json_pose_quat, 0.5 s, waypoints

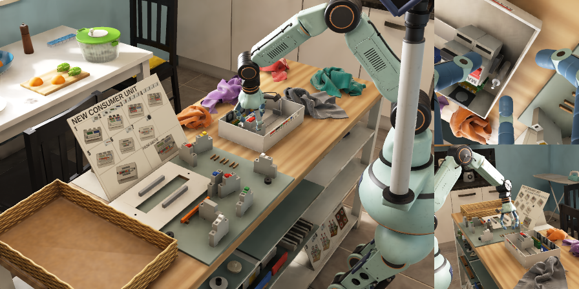R 494 93 130, 5 -28 -96, 12 96 -27, 64, tips 0 -37 147, 37 21 147, -35 19 147. Base. Camera -359 1491 1074, 50 -68 -54, -81 -59 0
{"arm": {"position": [0.494, 0.093, 0.130], "rotation": [0.034, 0.058, 0.988, -0.137], "gripper": 0.064, "thumb": [0.000, -0.037, 0.147], "index": [0.037, 0.021, 0.147], "middle": [-0.035, 0.019, 0.147]}, "base": [0.000, 0.000, 0.000]}

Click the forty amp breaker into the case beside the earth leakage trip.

{"arm": {"position": [0.404, 0.275, 0.129], "rotation": [0.056, 0.145, 0.987, -0.049], "gripper": 0.060, "index": [0.032, 0.018, 0.146], "middle": [-0.033, 0.019, 0.147]}}
